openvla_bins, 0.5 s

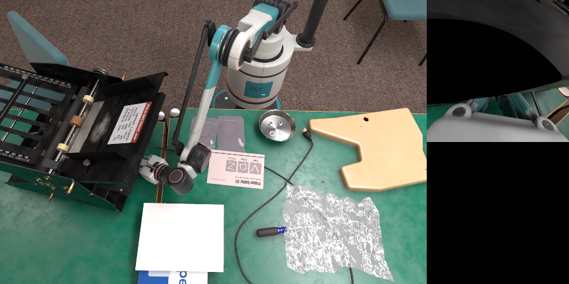R -312 63 1123, -80 -27 54, 52 -76 40, 1. Camera 1078, 1 -46 -89

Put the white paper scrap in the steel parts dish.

173 125 100 128 128 128 9
